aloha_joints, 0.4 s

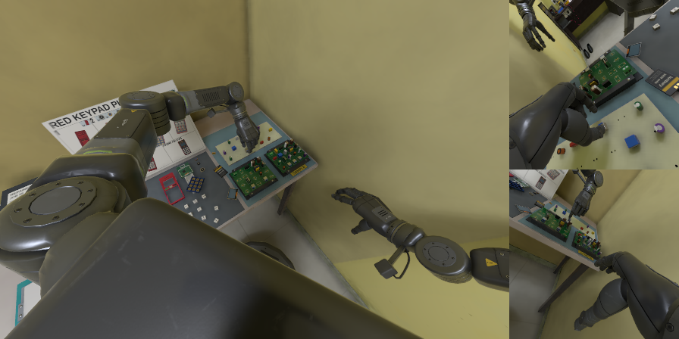R joints -66 131 16 134 -42 -33 127, 331 -148 905, 19 23 -95, 63 72 30, 96, tips 15 -12 123, 21 106 124, 4 106 125, -13 107 122, -28 104 102. L joints 70 42 -87 60 119 -83 -109, 468 270 849, -1 -1 -100, 49 87 -1, 14, tips 15 -26 125, 15 -68 125, 7 -43 72, -10 -41 65, -22 -40 58. Torso joints 345. Base. Head 26 57. Camera 60 31 1423, 48 24 -85, 44 -90 -1
[1.214, 0.736, -1.510, 1.047, 2.074, -1.449, -1.901, 0.15, 0.015, -0.026, 0.125, 0.015, -0.068, 0.125, 0.007, -0.043, 0.072, -0.010, -0.041, 0.065, -0.022, -0.040, 0.058, -1.152, 2.282, 0.286, 2.340, -0.731, -0.572, 2.211, 1.00, 0.015, -0.012, 0.123, 0.021, 0.106, 0.124, 0.004, 0.106, 0.125, -0.013, 0.107, 0.122, -0.028, 0.104, 0.102, 0.345, 0.000, 0.000, 0.000, 0.450, 0.999]

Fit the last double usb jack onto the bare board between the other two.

[1.220, 0.693, -1.540, 0.953, 2.087, -1.454, -1.959, 0.15, 0.015, -0.026, 0.125, 0.015, -0.068, 0.125, 0.007, -0.043, 0.073, -0.010, -0.041, 0.065, -0.021, -0.039, 0.060, -1.156, 2.281, 0.287, 2.338, -0.734, -0.572, 2.212, 1.00, 0.015, -0.012, 0.123, 0.021, 0.106, 0.124, 0.004, 0.106, 0.125, -0.013, 0.107, 0.122, -0.028, 0.104, 0.102, 0.346, 0.000, 0.000, 0.000, 0.450, 0.999]
